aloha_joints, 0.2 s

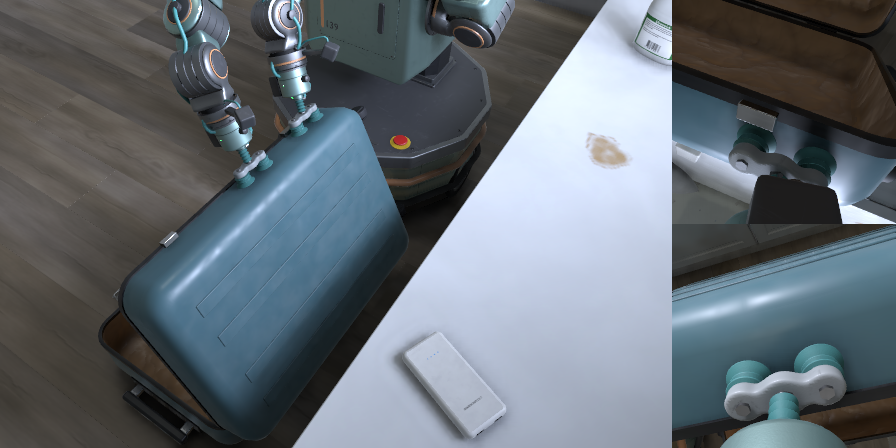R joints 130 -6 40 74 6 -48 114, 593 94 473, 0 43 -90, 100 -1 0, 0. L joints 151 -8 50 114 59 -36 -82, 448 94 472, 23 43 -87, -97 11 -20, 0. Torso joints 58. Camera 1071 582 1145, -53 -36 -77, -56 83 -1
[2.634, -0.146, 0.876, 1.994, 1.026, -0.622, -1.431, 0.00, 2.269, -0.099, 0.694, 1.288, 0.107, -0.845, 1.991, 0.00, 0.058]

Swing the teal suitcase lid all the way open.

[2.654, -0.146, 0.896, 2.039, 1.023, -0.550, -1.387, 0.00, 2.269, -0.098, 0.694, 1.289, 0.107, -0.845, 1.991, 1.00, 0.059]
